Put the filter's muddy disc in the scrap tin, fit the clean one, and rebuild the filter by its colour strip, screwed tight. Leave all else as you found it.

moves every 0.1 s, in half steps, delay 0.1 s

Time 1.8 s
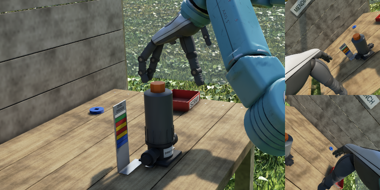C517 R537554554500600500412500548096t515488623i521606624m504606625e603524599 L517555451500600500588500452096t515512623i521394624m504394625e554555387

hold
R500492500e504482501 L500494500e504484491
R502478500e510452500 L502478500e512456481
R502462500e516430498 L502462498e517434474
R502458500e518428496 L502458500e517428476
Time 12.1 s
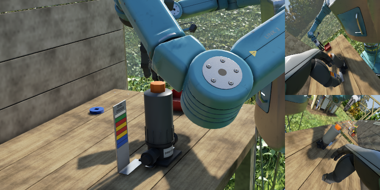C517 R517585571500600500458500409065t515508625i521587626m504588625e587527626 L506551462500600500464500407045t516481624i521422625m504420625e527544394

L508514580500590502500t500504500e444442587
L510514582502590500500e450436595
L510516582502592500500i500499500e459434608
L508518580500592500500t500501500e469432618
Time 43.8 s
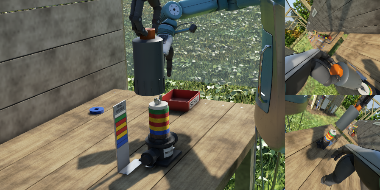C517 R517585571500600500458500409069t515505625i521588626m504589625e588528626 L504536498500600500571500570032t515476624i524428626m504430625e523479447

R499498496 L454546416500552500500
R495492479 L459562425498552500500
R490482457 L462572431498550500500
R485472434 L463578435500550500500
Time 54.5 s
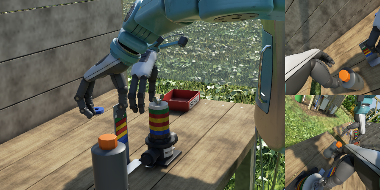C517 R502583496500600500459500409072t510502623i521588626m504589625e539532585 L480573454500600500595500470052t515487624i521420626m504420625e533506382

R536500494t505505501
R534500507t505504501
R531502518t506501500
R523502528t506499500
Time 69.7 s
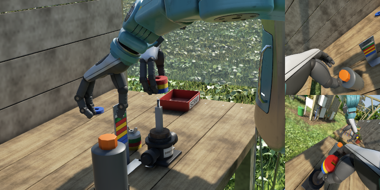C517 R510575510518598490459498409051t515512624i521578625m504578626e547529599 L480573454500600500595500470052t515487624i521420626m504420625e533506382

R499506576
R499534586t500506500
R499554584
R500574574
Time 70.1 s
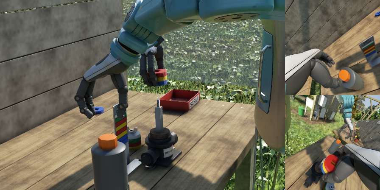C517 R510575525518598489459497409051t515512624i521578626m504578626e555530608 L480573454500600500595500470052t515487624i521420626m504420625e533506382

R501586561e533530519
R500594555e527530512
R500594553
R500594553
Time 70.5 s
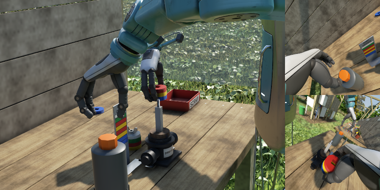C517 R510592539518598489459497409051t515512624i521578626m504578626e563536612 L480573454500600500595500470052t515487624i521420626m504420625e533506382

R500592553
R501588549
R501580541
R500562527
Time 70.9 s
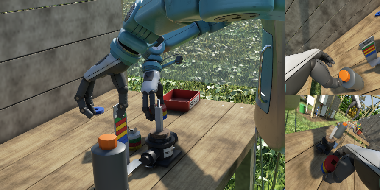C517 R510612550518598489459497409051t515512624i521578626m504578626e567545612 L480573454500600500595500470052t515487624i521420626m504420625e533506382

R499546515
R499536506
R500532502t500505500i500497500m500499500e494508491
R500518500t500502500i500499500
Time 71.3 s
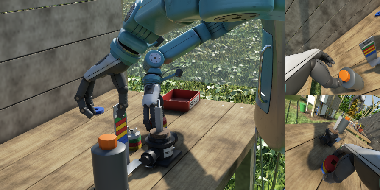C517 R510623554518598489459497409051t515512624i521578626m504578626e568550610 L480573454500600500595500470052t515487624i521420626m504420625e533506382

Rt500499500i500501500m500501500
Rt500499500i500502500m500502501
R500504500t500498500i500503500m500503501
Rt500498500i500503500m500504501
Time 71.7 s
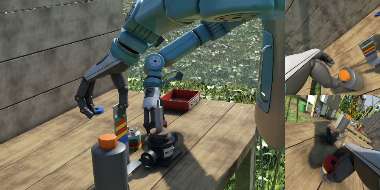C517 R510625554517598489459497409053t515510625i521579626m504577625e567550610 L480573454500600500595500470052t515487624i521420626m504420625e533506382

R500504500t500497500i500503500m499506501
Rm499507501
Rm499508501
Rm499508501
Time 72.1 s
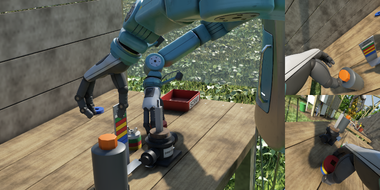C517 R510625554517598489459497409058t515508625i521582626m504579625e567550610 L480573454500600500595500470052t515487624i521420626m504420625e533506382

Rm499508501
hold
Rm499506501
hold
Rt500501500m500502501
Rt501505500i500498500m501499500
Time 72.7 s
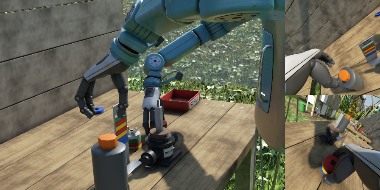C517 R510625554517598489459497409061t515507625i521583626m503583625e567550610 L480573454500600500595500470052t515487624i521420626m504420625e533506382

R502490500m501500500
R502464500t500501500i500502500m500502500
R500432492t500496500i500506500m500505500
R500410480t500494500i500507500m500505500
R499400461500500498500
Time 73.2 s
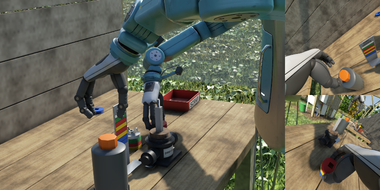C517 R510618553518598489459498409060t515510625i521584626m504585625e568547612 L480573454500600500595500470052t515487624i521420626m504420625e533506382

R498400447
R500404438e472460496
R500406434e470460493
R499408433500500498500e464462486
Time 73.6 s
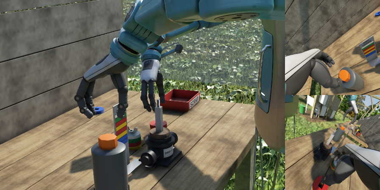C517 R510597543518598490459498409068t515505625i521588626m504588625e565539613 L480573454500600500595500470052t515487624i521420626m504420625e533506382

R500412428e460466478
R500426420498500498500e457470471
R501446412498498498500
R501468412
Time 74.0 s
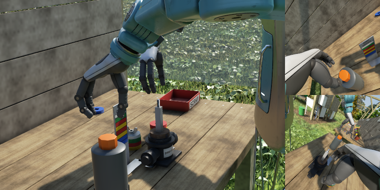C517 R510579528519598489459498409068t515505625i521588626m504588625e557531609 L480573454500600500595500470052t515487624i521420626m504420625e533506382

R501488422500500498500
R501516440
R499548461
R500576480
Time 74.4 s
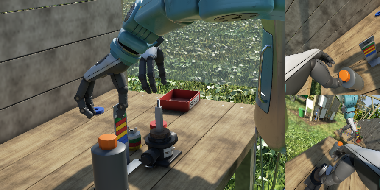C517 R510576512520597489459498409068t515505625i521588626m504588625e548530600 L480573454500600500595500470052t515487624i521420626m504420625e533506382

R500598492498500500500e503546487
R500604498e506546488
R500598500
R500580500
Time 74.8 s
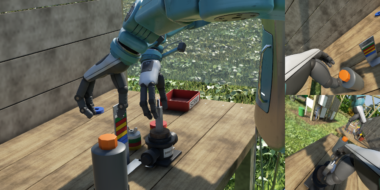C517 R510595509521597489459498409068t515505625i521588626m504588625e548539596 L480573454500600500595500470052t515487624i521420626m504420625e533506382

R500558500
R500534500
hold
hold
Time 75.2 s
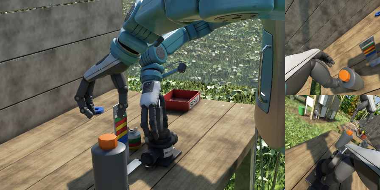C517 R510608509520597488459498409068t515505625i521588626m504588625e549546594 L480573454500600500595500470052t515487624i521420626m504420625e533506382

hold
Rt500505500i500496500m500494501
Rt500511500i500490500m500489501
Rt500511500i500489500m500488500
Rt500511500i500489500m500497500
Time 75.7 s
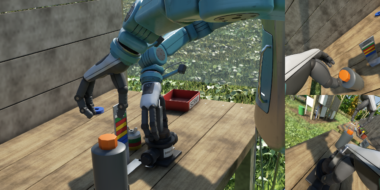C517 R510608509521597488459498409060t515509625i521584626m504584626e549546594 L480573454500600500595500470052t515487624i521420626m504420625e533506382

Rt500499500i500501500m500499499
R502502502t500503499i500500499m500499499
Rt501506499i499498499m500497499
Rt501510499i499494499m500494499
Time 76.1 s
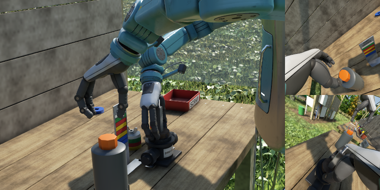C517 R510608509520597488459498409053t515513625i521581626m504581625e549546594 L480573454500600500595500470052t515487624i521420626m504420625e533506382

Rt501510499i500492499m500493499
hold
hold
R500478502t500507500i500495500m500494500
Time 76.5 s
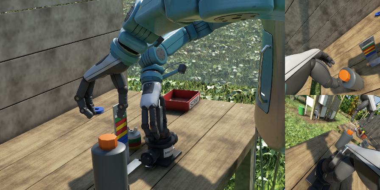C517 R510608509520597488459498409051t515515624i521580625m504581625e549546594 L480573454500600500595500470052t515487624i521420626m504420625e533506382

R500454502t500506500i499496500m500495500
R500430500t500505500
R502422500i500497500e492456512
R500416500t500504499i500497500m500498499e492452512
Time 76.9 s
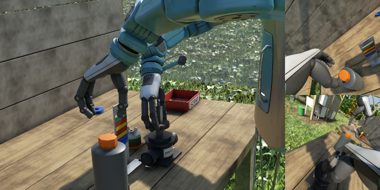C517 R510600509520597488459498409051t515514625i521580625m504579626e548543596 L480573454500600500595500470052t515487624i521420626m504420625e533506382

R500416500e492454510
R500416500
R500420502t500504500
R504434516i500498500
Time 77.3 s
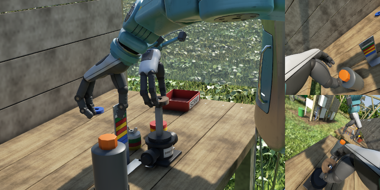C517 R510582509520597489459498409051t515513624i521580625m504579625e547533598 L480573454500600500595500470052t515487624i521420626m504420625e533506382

R507456533t500504500
R512482561
R517500582
R520514598500502500500e567502563
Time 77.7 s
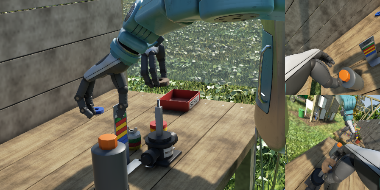C517 R512572516520597489459498409051t515513624i521580625m504579625e550529603 L480573454500600500595500470052t515487624i521420626m504420625e533506382

R522524606m501499500e573502559
R522530608e575504553
R522536606
R521538604
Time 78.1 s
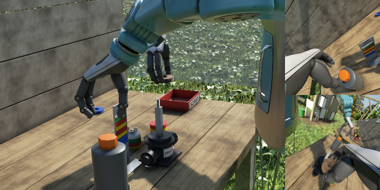C517 R516577537519597488458497409051t515513624i521580625m504579625e566530616 L480573454500600500595500470052t515487624i521420626m504420625e533506382

R521538604
R521538604502502500500
R521540604
R521538604
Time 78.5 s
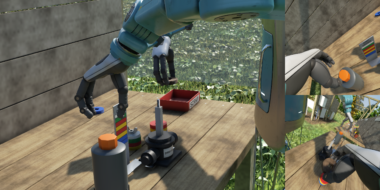C517 R521584559520597488458497409052t515513624i521580625m504579625e580531623 L480573454500600500595500470052t515487624i521420626m504420625e533506382

R522538606
R521538604
R521540604e528494508
R521540604500502500500e522494505
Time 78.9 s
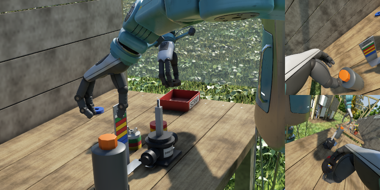C517 R525593581520597488457497410052t515513624i521580625m504579625e590531626 L480573454500600500595500470052t515487624i521420626m504420625e533506382

R521538604
R523538603
R521538604
R520536596
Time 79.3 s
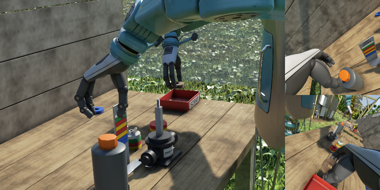C517 R530601603519597487457497410052t515513624i521580625m504579625e594531627 L480573454500600500595500470052t515487624i521420626m504420625e533506382

R517532584502500500500
R514524562
R509516541
R502508520
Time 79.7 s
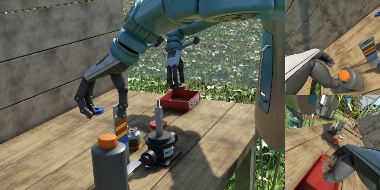C517 R534607621519597487456497410052t515513624i521580625m504579625e591534625 L480573454500600500595500470052t515487624i521420626m504420625e533506382

hold
R500500500
hold
hold
hold
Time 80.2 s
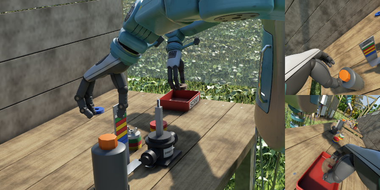C517 R534608623519597488457497410052t515513624i521580625m504579625e590535625 L480573454500600500595500470052t515487624i521420626m504420625e533506382

R498524500
R496550501
R498562500
R500558500
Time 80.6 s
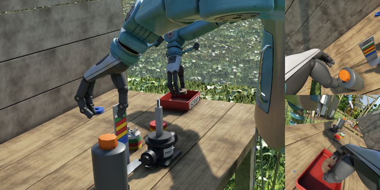C517 R534615623519597488456497410052t515513624i521580625m504579625e588538624 L480573454500600500595500470052t515487624i521420626m504420625e533506382

R500546500t501504500m500498500
R500534500t501503500m500499500
R500518500t500501500i500499500
R500508500t500499500i500501500m500501500
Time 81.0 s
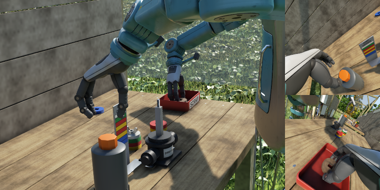C517 R534624623519597488456497410052t516513624i521580626m504579625e584544621 L480573454500600500595500470052t515487624i521420626m504420625e533506382

Rt499499500i500502500m500502500
Rt500498500i500503500m500503500
Rt500498500i500503500m500504501
Rt500497500m500504501
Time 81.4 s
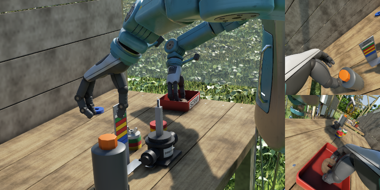C517 R534624623519597488456497410054t516512624i521582626m505580625e584544620 L480573454500600500595500470052t515487624i521420626m504420625e533506382

Rt499497500m500505501
Rt499497500
R500502500m499506501
Rm499506501
hold
Rt500501500
hold
Rm500504502
hold
Re503512497
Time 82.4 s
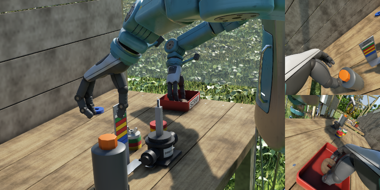C517 R534624623519597488456497410060t515509624i522583626m504584625e583544620 L480573454500600500595500470052t515487624i521420626m504420625e533506382

Re507520494
Rm499503501e507522494
Re507522494
Rm499502500e506522492
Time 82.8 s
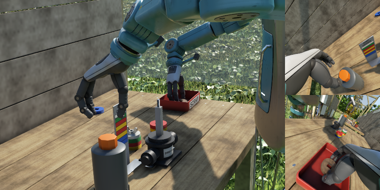C517 R534624623519597487456497410060t515509624i522583626m504584626e585547620 L480573454500600500595500470052t515487624i521420626m504420625e533506382

R500504500502500498500m500502500e504522491
Re504522491
Re504522489
hold
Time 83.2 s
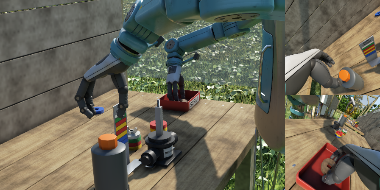C517 R534624623519597487456497410060t515509624i522583626m504585625e586552618 L480573454500600500595500470052t515487624i521420626m504420625e533506382

Rm500501501
hold
hold
R502478500t500497500i500505500m499505500
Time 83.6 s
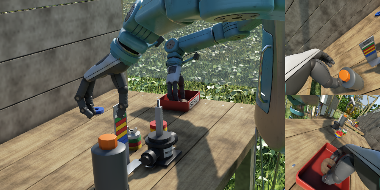C517 R533624623519597487456497410060t515509624i522583626m505584626e586553617 L480573454500600500595500470052t515487624i521420626m504420625e533506382

R500450500t500496500m499507500
R495422503m500505500
R489418505500506500500m500501500
R470440513500528500500
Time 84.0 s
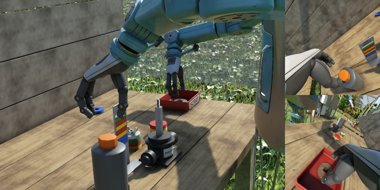C517 R533612624520597488456498410069t515506624i522588626m504590626e590549620 L480573454500600500595500470052t515487624i521420626m504420625e533506382

R450468522500552500500
R433486529500568500500
R425492533500574500500
R420496535500576500500
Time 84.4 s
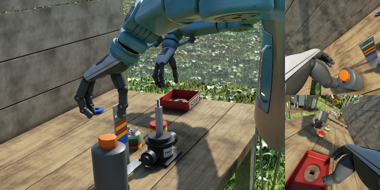C517 R522606628514597482426498433069t515505624i522588626m504590626e591546622 L480573454500600500595500470052t515487624i521420626m504420625e533506382

R420496535500578502500
R420496535500578502500
R420494535500578502500
R419496533502578502500
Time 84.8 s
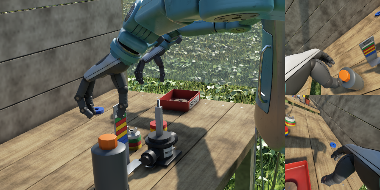C517 R505605635503597476401498483069t515505624i522588626m504590626e589547621 L480573454500600500595500470052t515487624i521420626m504420625e533506382

R421496530502576502500
R423496530502574502500
R429496528500568502500
R443496521500552502500
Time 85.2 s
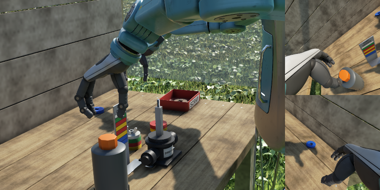C517 R488604642490597479407498536069t515505624i522588626m504590626e584547619 L480573454500600500595500470052t515487624i521420626m504420625e533506382

R460498513502536502500
R481500506502520500500
R495500503
hold
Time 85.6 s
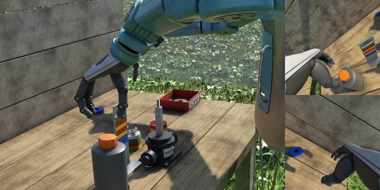C517 R481603644485597482417498556069t515505624i522588626m504590626e577548616 L480573454500600500595500470052t515487624i521420626m504420625e533506382

hold
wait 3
R502502500
hold
hold
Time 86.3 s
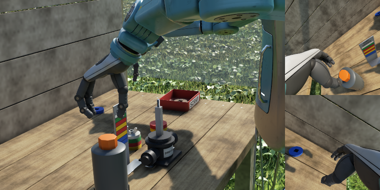C517 R481603644485597482417498556069t515505624i522588626m504590626e577548616 L480573454500600500595500470052t515487624i521420626m504420625e533506382

hold
B500500505
B500500519
B501499537
B502499549
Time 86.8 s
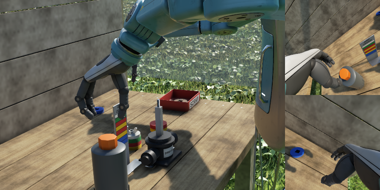C517 R478603642486597481416498554069t515505624i522588626m504590626e574548616 L481573451500600500596500472052t515487624i521420626m504420625e536506380

B502499550
B502499541
B501499523
hold
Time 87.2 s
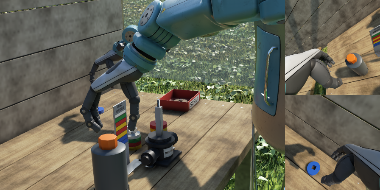C517 R457603621489597480409498542069t515505624i522588626m504590626e556548610 L487573434500600500599500486052t515487624i521420626m504420625e551506371

hold
hold
hold
R500502498
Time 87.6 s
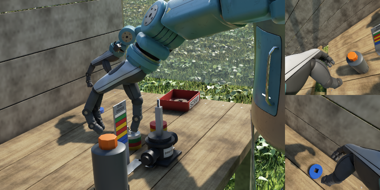C517 R456603620489597480409498541069t515505624i522588626m504590626e555548609 L488573433500600500599500487052t515487624i521420626m504420625e552506371

R496518493
R492538483
R488560474
R485572469
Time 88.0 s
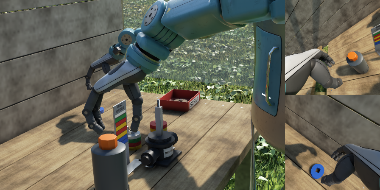C517 R455607619489597480409498541069t515505624i522588626m504590626e554549607 L488573433500600500599500487052t515487624i521420626m504420625e552506371

R486570474
R490558484
R496542493
R499530496
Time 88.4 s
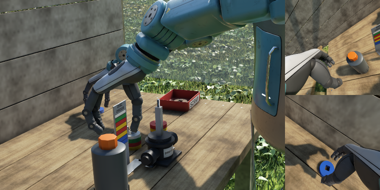C517 R453621613489597479409498541069t515505624i522588626m504590626e548555600 L488573433500600500599500487052t515487624i521420626m504420625e552506371

R500518500
hold
hold
Rt500502500i500498500m500497500
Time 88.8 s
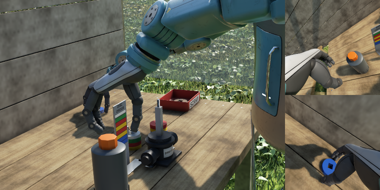C517 R452625613488597480409497541068t515505624i522588626m504588625e547556597 L488573433500600500599500487052t515487624i521420626m504420625e552506371

Rt500508500i500492500m500492500
Rt500512500i500488500m500488500
Rt500511500i500488500m500488500
Rt500500499i500499500m500499500
Rt501503500i499499500m500502500
